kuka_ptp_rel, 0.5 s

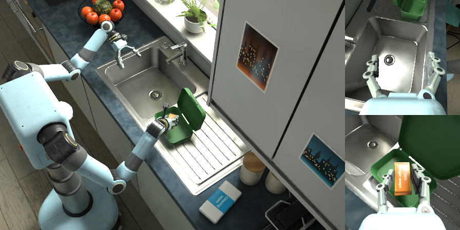R joints 23 18 112 -140 83 -26, 579 -228 90, 66 40 -64, 60 -79 12, 43. L joints 47 14 81 65 -107 123, 592 174 146, 14 -75 -65, -98 -18 0, 104. Torso joints 452. Camera -44 -1115 1620, 34 48 -81, 82 -57 0

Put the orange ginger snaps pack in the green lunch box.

R: PTP_REL {A1 -2.31, A2 -2.65, A3 -7.12, A4 -1.31, A5 -7.34, A6 -6.82}
R: GRIP(33.3)
L: PTP_REL {A1 -0.03, A2 0.04, A3 0.07, A4 0.07, A5 0.00, A6 0.02}
